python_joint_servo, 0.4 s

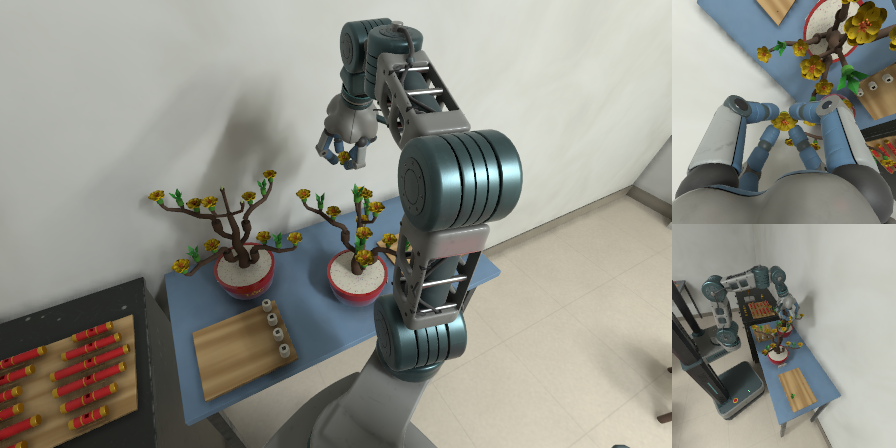R joints 80 -47 -4 90 -10 73 -94, 430 -354 394, 31 -14 -94, 34 94 -3, 26, tips 0 -22 156, 22 0 157, 0 23 157, -22 0 157. Torso joints 592. Base. Head -45 44. Camera -2 105 788, 51 -51 -69, -71 -71 0
arm.servo_j([1.399, -0.826, -0.064, 1.578, -0.171, 1.277, -1.635])
arm.gripper.move(0.026)
arm.move_thumb(0.000, -0.022, 0.156)
arm.move_index(0.022, 0.000, 0.157)
arm.move_middle(0.000, 0.023, 0.157)
arm.move_ring(-0.022, 0.000, 0.157)
torso.move(0.592)
base.move(0.000, 0.000, 0.000)
head.move(-0.787, 0.767)

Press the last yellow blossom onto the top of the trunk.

arm.servo_j([1.223, -0.889, -0.095, 1.591, -0.100, 1.281, -1.616])
arm.gripper.move(0.011)
arm.move_thumb(0.000, -0.016, 0.154)
arm.move_index(0.012, 0.000, 0.152)
arm.move_middle(0.000, 0.013, 0.153)
arm.move_ring(-0.013, 0.000, 0.153)
